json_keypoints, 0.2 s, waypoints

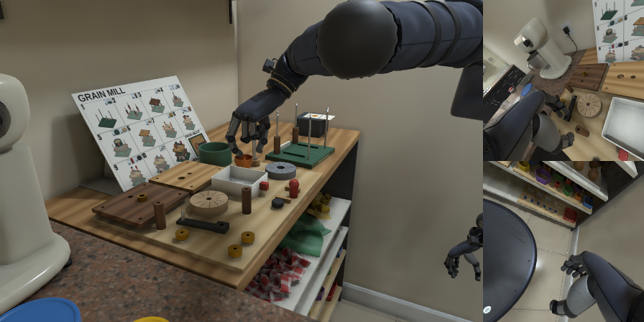R 96 -290 488, -37 0 -93, 93 0 -37, 60, tips 15 9 125, 21 84 126, 4 85 125, -12 85 122, -28 87 109. L 387 472 1065, 3 4 -100, -26 -96 -5, 36, tips 15 -21 124, 24 -72 125, 7 -72 125, -10 -41 66, -22 -39 60. Camera -155 956 1308, 71 -61 -35, -65 -76 -1
{"right": {"points": [140.2, -290.5, 599.2, 58.4, -290.2, 502.7, 133.0, -290.3, 472.9], "thumb": [15.0, 9.2, 124.5], "index": [21.0, 84.4, 125.7], "middle": [4.1, 84.7, 125.4], "ring": [-12.4, 84.9, 121.7], "little": [-27.5, 86.7, 109.4]}, "left": {"points": [382.9, 466.6, 1184.6, 379.5, 444.7, 1063.4, 394.4, 498.9, 1066.2], "thumb": [14.9, -21.0, 124.1], "index": [24.3, -72.0, 125.2], "middle": [6.6, -72.5, 125.0], "ring": [-9.9, -40.6, 66.5], "little": [-21.5, -38.6, 59.8]}}

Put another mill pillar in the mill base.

{"right": {"points": [140.5, -290.5, 599.0, 58.7, -290.2, 502.5, 133.0, -290.3, 472.7], "thumb": [15.2, 9.0, 124.5], "index": [21.0, 83.7, 125.6], "middle": [4.0, 84.2, 125.4], "ring": [-12.5, 85.4, 121.7], "little": [-27.5, 86.5, 109.4]}, "left": {"points": [379.5, 477.6, 1139.5, 375.4, 456.4, 1018.2, 386.3, 510.9, 1021.1], "thumb": [14.9, -21.5, 123.6], "little": [-21.3, -38.6, 59.8]}}
